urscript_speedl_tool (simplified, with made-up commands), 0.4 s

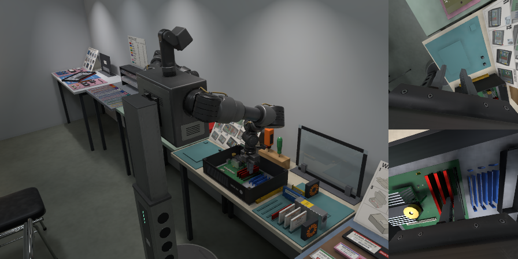R 250 1009 1580, 0 100 0, 56 0 -83, 5. L -65 822 1915, 0 100 0, 100 0 -8, 33. Base. Camera 1054, -3 42 91, 100 7 0

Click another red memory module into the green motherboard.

right: speedl(in_tool([0.000, -0.001, 0.021, 0.00, 0.00, 0.00]), a=5)
right: rq_move(255)
left: speedl(in_tool([0.000, 0.000, 0.000, 0.00, 0.00, 0.00]), a=5)
left: rq_move(177)
set_base([0.000, 0.000, 0.000])
